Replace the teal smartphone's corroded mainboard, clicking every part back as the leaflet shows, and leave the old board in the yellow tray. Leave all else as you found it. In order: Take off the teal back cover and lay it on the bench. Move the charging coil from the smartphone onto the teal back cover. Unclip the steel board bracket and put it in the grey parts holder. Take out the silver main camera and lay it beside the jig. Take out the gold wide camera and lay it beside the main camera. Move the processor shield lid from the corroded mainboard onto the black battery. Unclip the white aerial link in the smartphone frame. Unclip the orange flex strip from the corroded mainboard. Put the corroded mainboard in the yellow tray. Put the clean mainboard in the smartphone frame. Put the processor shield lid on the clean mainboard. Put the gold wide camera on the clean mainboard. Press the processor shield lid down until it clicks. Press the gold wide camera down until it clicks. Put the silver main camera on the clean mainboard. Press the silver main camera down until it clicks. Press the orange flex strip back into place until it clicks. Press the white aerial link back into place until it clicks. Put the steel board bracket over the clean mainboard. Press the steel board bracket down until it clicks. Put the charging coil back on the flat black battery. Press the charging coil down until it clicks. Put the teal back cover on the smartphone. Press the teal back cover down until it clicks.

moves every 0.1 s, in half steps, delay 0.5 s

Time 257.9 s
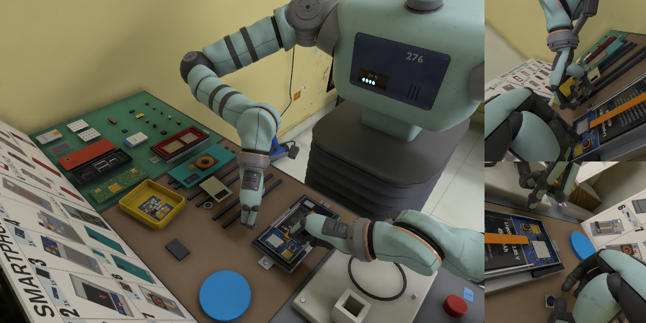C540 R505628356499600495477495403003t514528590i515550592m506537562e472583445 L529620338465591522583541462000t518464568i515463603m505463562e633592307

L524490491
hold
hold
L501498502
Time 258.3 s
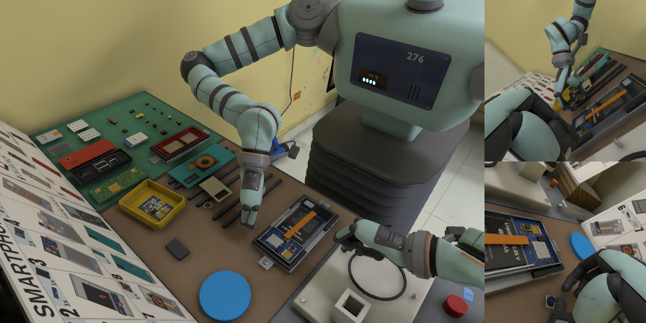C540 R506628356499600495477495403003t514528590i515550592m506537562e472583445 L548613330465590527576544452000t518464568i515463603m505463562e652585308

hold
hold
hold
L502498499
hold
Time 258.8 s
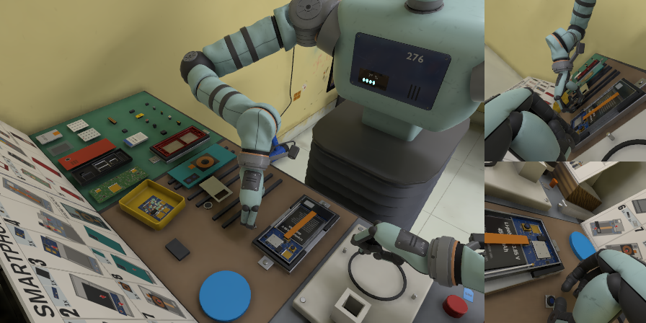C540 R505628356499600495477495403003t514528590i515550592m506537562e472583445 L551613328466590529575544451000t518464568i515463603m505463562e654584308

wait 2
R503510503500506500500
R503522503500512500500
R503522503
R501514502
hold
